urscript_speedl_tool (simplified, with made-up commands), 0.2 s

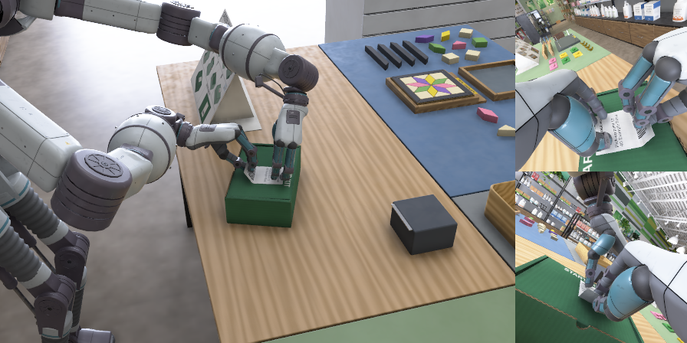R -54 828 1211, 58 81 -11, 80 -59 -14, 0, tips 21 47 153, 29 63 154, 6 65 154. L 21 835 1195, -22 97 -8, -7 7 100, 25, tips 22 -35 153, 30 -81 155, 6 -80 154. Base. Camera 941, -2 58 82, 100 4 0

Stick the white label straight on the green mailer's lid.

right: speedl(in_tool([0.000, 0.000, 0.000, 0.00, 0.00, 0.00]), a=5)
right: rq_move(255)
right: set_thumb([-0.003, -0.010, 0.004])
right: set_index([0.001, 0.011, 0.005])
right: set_middle([0.000, 0.000, 0.000])
left: speedl(in_tool([0.000, 0.002, 0.002, 0.00, 0.00, 0.00]), a=5)
left: rq_move(200)
left: set_thumb([0.000, 0.000, 0.000])
left: set_index([0.000, 0.000, 0.000])
left: set_middle([0.000, 0.000, 0.000])
set_base([0.000, 0.000, 0.00])
